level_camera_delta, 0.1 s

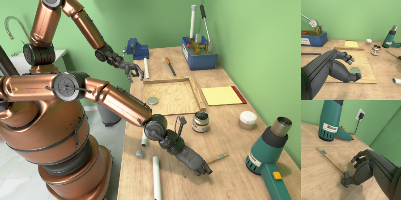R 136 550 301, 42 90 10, 56 -16 -81, 22, tips 13 15 91, 14 62 92, 5 37 63, -8 34 55. L -100 431 703, 31 61 -73, -92 0 -39, 39, tips 12 -13 105, 20 -65 106, 5 -65 106, -9 -34 55. Camera 573, -5 63 78, 100 7 0

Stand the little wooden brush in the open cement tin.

R502510507500500500495t501503500i500497500m500500500r500500500 L500500500500500500501t500500500i500500500m500500500r500500500
